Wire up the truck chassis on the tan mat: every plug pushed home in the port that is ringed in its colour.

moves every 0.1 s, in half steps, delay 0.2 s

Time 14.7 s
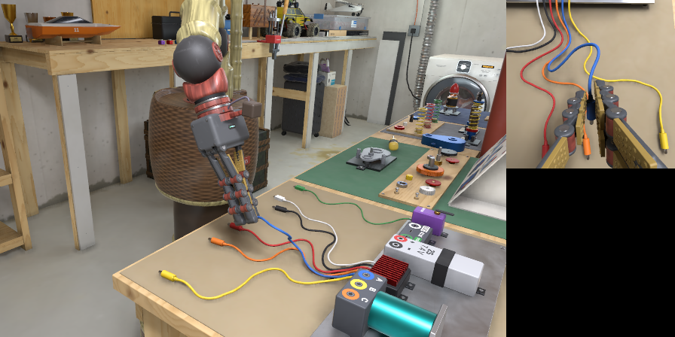C520 R501580411538588471444497417010e467473525

R609452442465500450500e512550487
R601464425463500449500
R590474412461500447500
R570488416463500449500
R549500427465500454500e509618442
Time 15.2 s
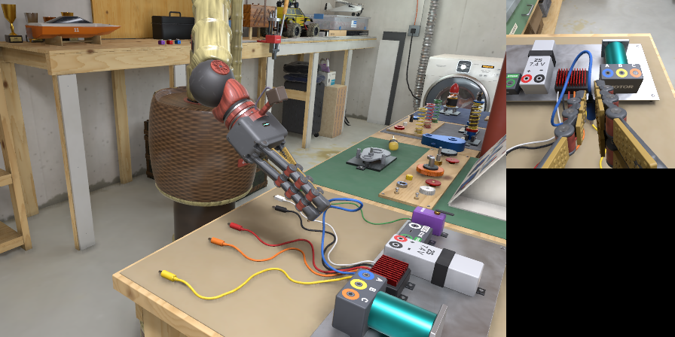C520 R528569397568555451443498418010e470482526

R532506441468502459500
R522510454470502462500e506600443
R512514472474502467500
R504514487480502475500
R501506498488500484500e504552480
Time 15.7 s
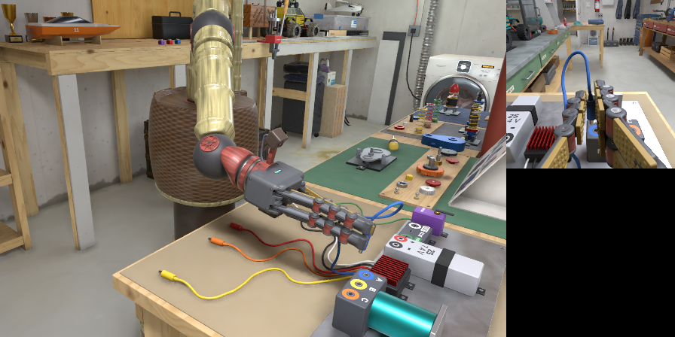C520 R539571381580517442442498419010e472509514

R501500502494500492500
hold
hold
hold
R500502500e501510488
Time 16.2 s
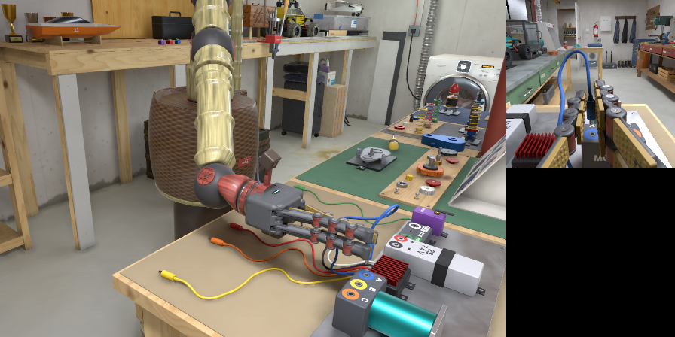C520 R539574379581501441441498419010e473518510

R500510500e503514482
R502516501e503514482
R501516502e503512482
R501510504
R499508504
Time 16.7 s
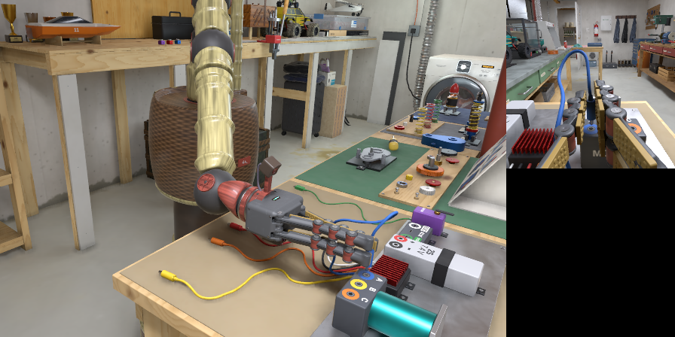C520 R540577379581501441441498419010e473519509

R498512506
R498516506501500502500
R498522506
R498526508503500505500
R498532508505500506500
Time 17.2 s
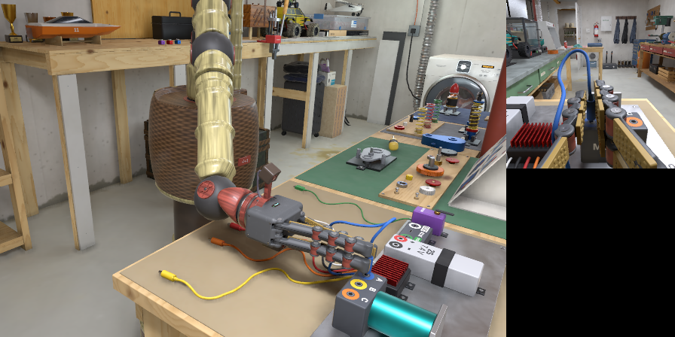C520 R540579379581501441441498419010e473521507

R497536510507502506500
R497530510507502506500
hold
R498524508505500504500
R498516508504500501500
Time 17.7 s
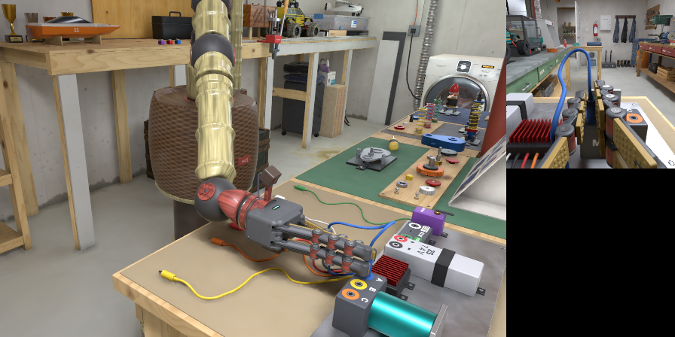C520 R540581379581501441441497419010e473522507

R498506506502500501500
R499500504502500501500
R499498504
R499498504500500500500
hold
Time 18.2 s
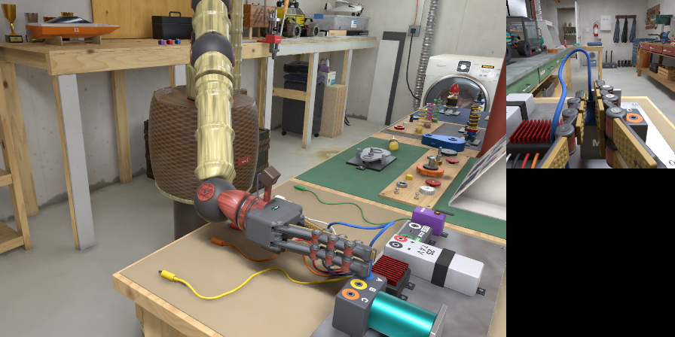C520 R540581379581501441441498419010e473522507

hold
R499498504500500500510
hold
hold
hold
R501496504
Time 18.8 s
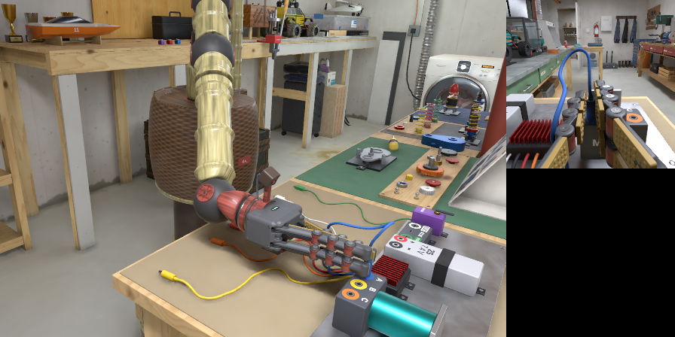C520 R540581379581501441441498419010e473522507

hold
R498492508501500502500
R481492515507500510500
R461490526513500520500
R433486537521498533500
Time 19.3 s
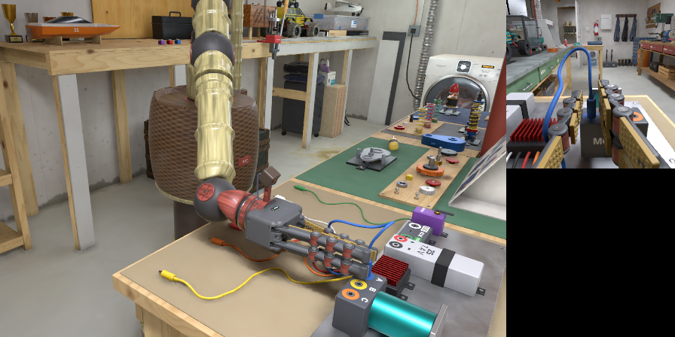C520 R539581379581503441441498419020e473521507

R412490545529498544500
R392490541533498549500
R382498538537496551500
R376502530537496552500
R376506524537498552500
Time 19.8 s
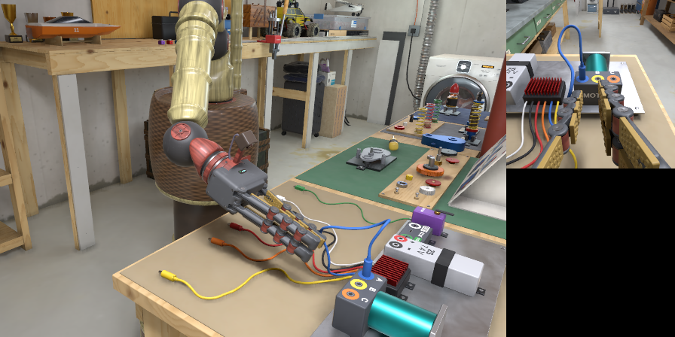C520 R519580388574541447443496418020e466495512

R384508520535498552500
R387510517535498550500
R394516515535498550500
R401522511537498552500
R414528508536498554500
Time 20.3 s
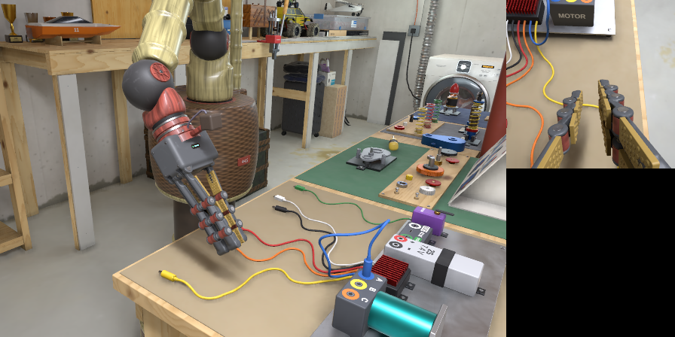C520 R492582392552578464446497416020e459475509

R427530506534498554500
R450530506530498546500
R469526506526500539500
R484518506517500528500
R493510504511500520500
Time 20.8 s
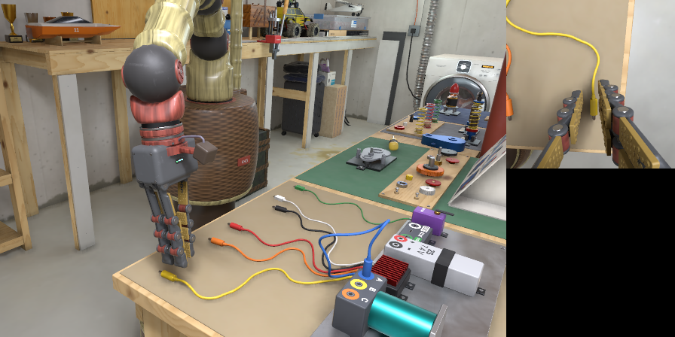C520 R471591393510599494450500414020e462482498

R496500505
hold
hold
hold
R501510502
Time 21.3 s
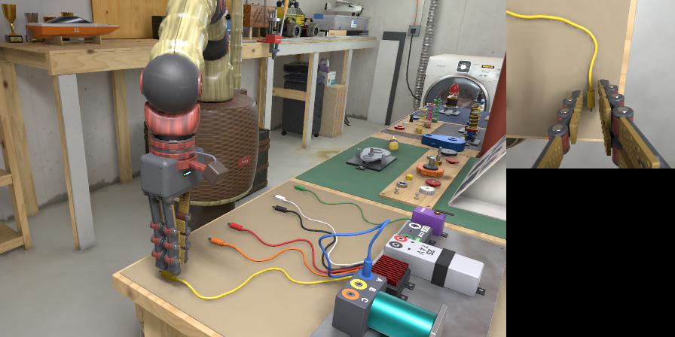C520 R469593393498600501449500414020e466490494

R502522501500502500500
R501532502
R501528502500502500500
R501522504
R501512504
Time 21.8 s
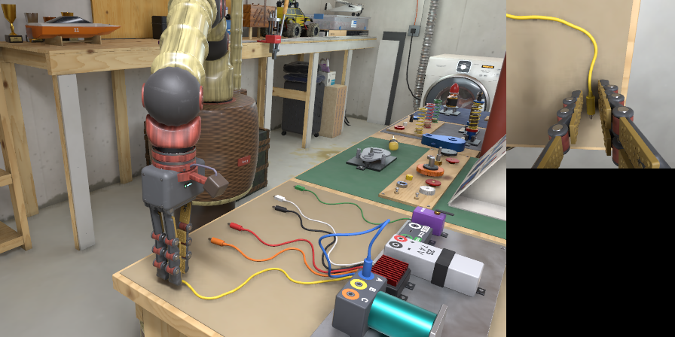C520 R470598393498600501449500414020e466494493

R499502504
hold
hold
R501502504500500500480
hold
hold
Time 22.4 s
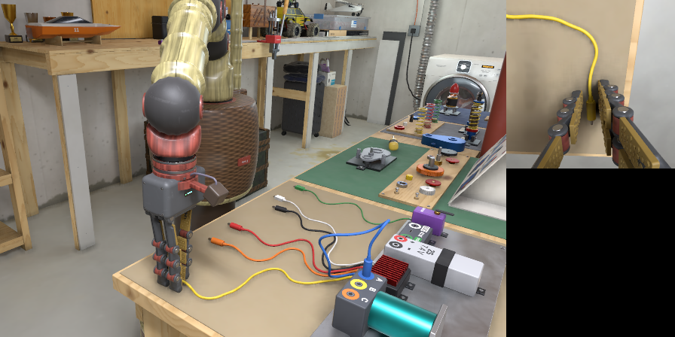C520 R470601393499600501448500414020e466496493

hold
R499502504
hold
hold
hold
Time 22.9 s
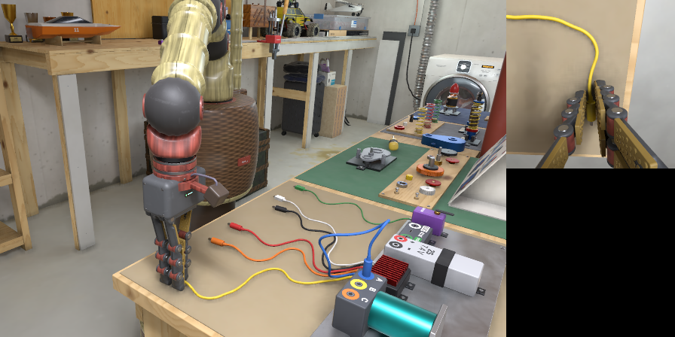C520 R470601393499600501449500414011e466497492

hold
hold
R501490504495500494500
R503472503489502486500
R519442499479502471500
